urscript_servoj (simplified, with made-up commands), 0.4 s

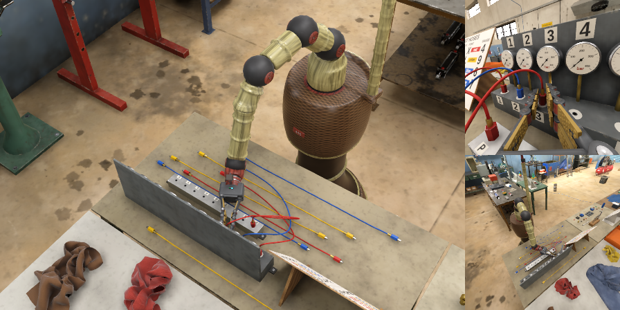R joints 4 47 44 75 138 73 10, 782 132 90, 80 59 -11, 59 -80 -2, 17. Torso joints 277. Base. Camera 1509 977 1792, -44 -48 -76, -69 73 -6
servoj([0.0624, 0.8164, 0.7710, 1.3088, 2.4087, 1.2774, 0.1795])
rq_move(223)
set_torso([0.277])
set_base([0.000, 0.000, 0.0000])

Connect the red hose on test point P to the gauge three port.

servoj([0.0630, 0.8140, 0.7711, 1.3109, 2.4092, 1.2766, 0.1807])
rq_move(201)
set_base([0.000, 0.000, 0.0002])
